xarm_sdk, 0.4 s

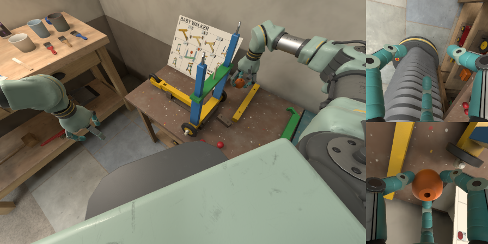R 487 -504 135, 1 0 -100, 90 43 1, 46, tips 0 -30 146, 27 15 146, -27 15 146. L 452 217 149, 0 0 -100, 94 -33 0, 70, tips 0 43 147, 37 -21 146, -36 -21 147. Base. Camera 89 -27 648, 48 -19 -86, -37 -93 0
right.set_servo_cartesian([487.1, -504.5, 135.5, 179.4, 0.2, 115.4])
right.set_gripper_position(273)
right.move_thumb(0.0, -30.2, 145.8)
right.move_index(27.1, 15.4, 146.0)
right.move_middle(-27.0, 15.4, 145.9)
left.set_servo_cartesian([451.8, 216.7, 148.7, 179.8, 0.2, 70.5])
left.set_gripper_position(416)
left.move_thumb(0.0, 43.4, 147.0)
left.move_index(37.3, -21.4, 146.4)
left.move_middle(-36.5, -21.0, 146.6)
base.move(0.0, 0.0, 0.0)

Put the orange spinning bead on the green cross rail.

right.set_servo_cartesian([412.6, -452.6, 236.8, 179.8, 1.5, 132.0])
right.set_gripper_position(186)
right.move_thumb(0.0, -23.3, 143.5)
right.move_index(17.9, 10.3, 142.7)
right.move_middle(-17.1, 10.2, 142.6)
left.set_servo_cartesian([451.7, 216.9, 148.6, 179.8, 0.2, 70.5])
left.set_gripper_position(420)
left.move_thumb(0.0, 43.7, 147.0)
left.move_index(37.4, -21.3, 146.3)
left.move_middle(-36.7, -21.1, 146.7)
base.move(0.1, 0.1, 0.0)
